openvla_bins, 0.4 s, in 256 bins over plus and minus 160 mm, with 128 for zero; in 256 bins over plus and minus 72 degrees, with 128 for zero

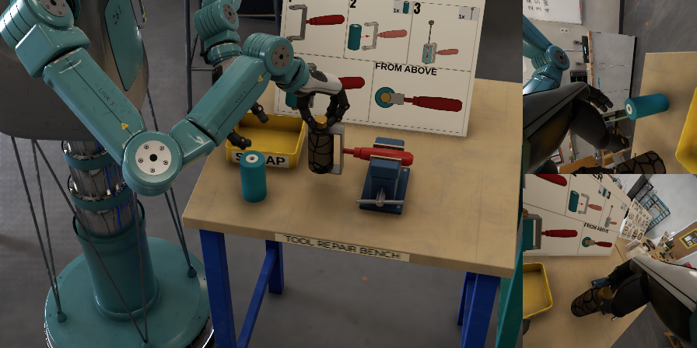R 113 -103 1659, 5 73 69, 94 -27 22, 19, tips 16 30 124, 23 64 124, 6 63 124. L -18 -86 1674, 65 72 25, 46 -63 63, 66, tips 15 -7 125, 21 -87 126, 4 -88 125. Base. Camera 1245, -5 -72 -69

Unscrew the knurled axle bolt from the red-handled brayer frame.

128 128 128 124 69 71 10 128 128 128 128 128 128 128 128 128 128 128 128 128 128 128 175 128 128 128 128 128 128 128 128 128 128 128 128
